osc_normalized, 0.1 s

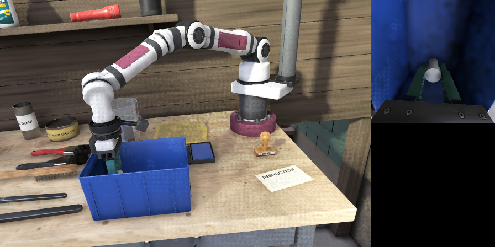R 558 -64 46, 0 0 -100, 71 71 0, 29. Camera 811 430 426, -66 -64 -40, -67 74 -8

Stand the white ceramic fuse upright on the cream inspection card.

[0.000, 0.001, 0.069, 0.000, 0.000, 0.000, 1.00]
